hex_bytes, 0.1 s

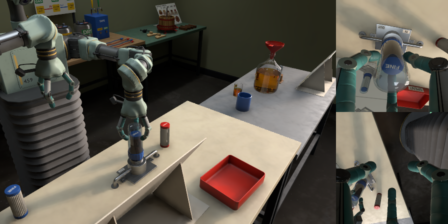R -387 433 849, 0 100 0, -6 0 100, 66, tips 0 -41 146, 36 21 146, -36 21 146. L -108 554 811, 0 100 0, -1 0 100, 48, tips 0 32 146, 29 -16 146, -27 -16 146. Base. Camera 724, 1 49 87, 100 -2 0

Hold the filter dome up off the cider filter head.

8008008008008008008828008008008008008008008008008037FE73A800800800C42800800800800800800800800800800800800
